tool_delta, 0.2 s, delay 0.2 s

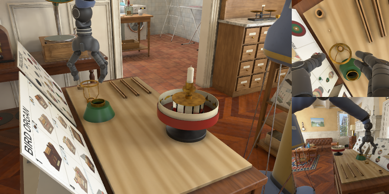R -246 361 992, 0 100 0, 100 0 -8, 88, tips 0 -56 177, 15 54 178, -15 54 178. Camera 493, 0 42 91, 100 0 0

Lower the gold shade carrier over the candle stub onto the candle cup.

R500499529501500501501t500501500i500500500m500500500
